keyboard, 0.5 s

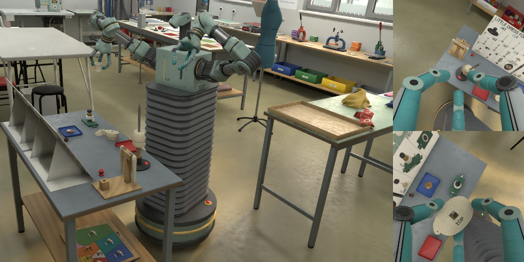R -497 496 2054, -33 91 25, 78 11 62, 51, tips 0 -34 147, 28 15 147, -29 17 146. L -45 380 1667, -40 76 -50, -87 -49 -4, 32, tips 0 24 146, 21 -12 146, -21 -12 146. Base. Camera 882, 3 38 92, 100 -8 0

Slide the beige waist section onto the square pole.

R> d3 r1 s3 x15 L> d3 f1 s4 B 21 76 0.0
